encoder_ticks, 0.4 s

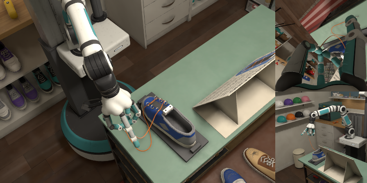R joints 20 15 82 8 64 -113, 651 -183 243, 34 0 -94, 0 100 0, 2, tips 0 -8 134, 94 -30 143, 7 8 134, -6 7 134, -99 -32 141. Torso joints 557. Base. Camera 1087 -420 1114, -48 33 -81, 66 75 -8
2277,2222,2982,2137,2777,768,2,0,-8,134,94,-30,143,7,8,134,-6,7,134,-99,-32,141,557,0,0,2048

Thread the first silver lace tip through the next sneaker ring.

2277,2223,2991,2137,2769,767,0,0,-2,130,94,-30,143,3,3,130,-3,4,131,-102,-33,138,600,0,0,2048
